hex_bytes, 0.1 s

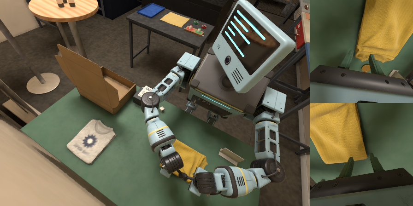R 153 826 183, 7 98 16, -47 18 -87, 47. L 287 828 113, 9 98 17, 47 -19 86, 47. Base. Camera 900, 8 81 58, 99 -10 0

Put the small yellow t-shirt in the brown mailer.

8018058198008008009258067FD820800800800939800800800
